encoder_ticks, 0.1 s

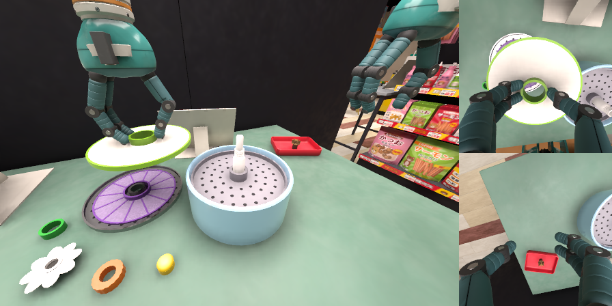R joints 72 87 -49 115 96 -92 -43, 418 -331 195, 0 0 -100, 0 100 0, 62, tips 0 -40 146, 12 39 147, -12 39 147. L joints 100 49 -79 100 -87 83 -18, 469 86 149, 0 0 -100, 0 -100 0, 36, tips 0 26 145, 12 -27 146, -12 -28 146. Torso joints 459. Base. Head -11 30. Camera 196 -17 250, 85 -16 -50, -19 -98 0
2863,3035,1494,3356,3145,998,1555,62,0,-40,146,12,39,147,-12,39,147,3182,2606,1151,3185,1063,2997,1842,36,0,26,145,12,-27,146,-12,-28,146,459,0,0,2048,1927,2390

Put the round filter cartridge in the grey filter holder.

2862,3035,1494,3356,3145,999,1554,63,0,-40,146,12,39,147,-12,40,147,3234,2547,1157,3174,1095,3018,1906,21,0,17,142,12,-20,144,-12,-21,145,460,0,0,2048,1928,2389
